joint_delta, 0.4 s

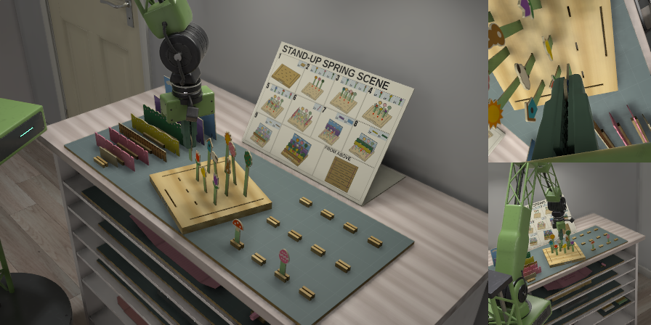R joints -9 31 125 -1 24 54, 680 95 145, 1 0 -100, -70 -72 0, 2. Torso joints 696. Base. Camera 1149 -917 806, -27 80 -53, 95 32 1

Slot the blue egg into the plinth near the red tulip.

R466536565504402542498 B500500500
